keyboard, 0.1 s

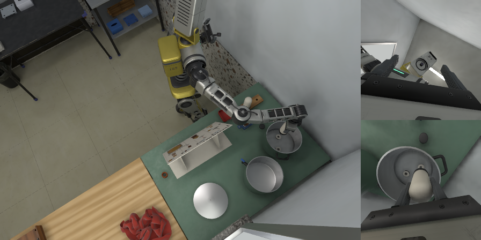R 482 1340 499, 0 100 0, 33 0 94, 47. L 78 1159 1101, 19 -88 -44, -28 -47 83, 110. Base. Camera 1525, -9 92 39, 99 10 0

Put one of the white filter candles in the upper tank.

R> f18 x10
